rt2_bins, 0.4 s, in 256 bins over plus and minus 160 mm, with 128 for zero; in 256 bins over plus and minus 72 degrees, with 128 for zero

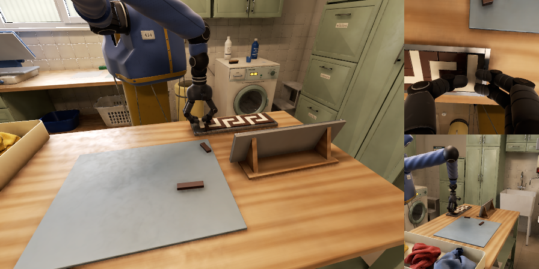R 584 -38 43, 0 0 -100, -42 -91 0, 12, tips 0 -18 159, 15 16 160, -15 16 160. Camera 1202 -487 430, -69 51 -52, 60 80 -1

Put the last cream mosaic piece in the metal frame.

0 129 129 120 129 129 128 255 128 128 128 128 128 128 128 128 128
